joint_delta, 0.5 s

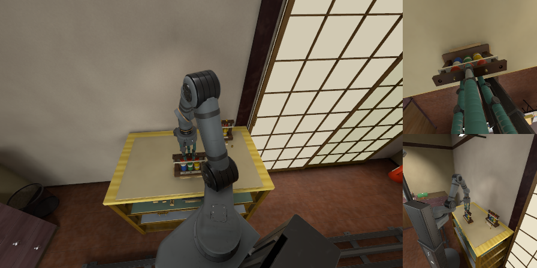R joints 46 -35 20 130 -10 35 -14, 441 -168 185, 0 -1 -100, -10 -100 1, 40. Torso joints 828. Base. Camera 2 115 866, 54 -46 -70, -65 -76 0

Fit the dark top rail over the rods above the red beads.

R501500501500505497495514 B500500500
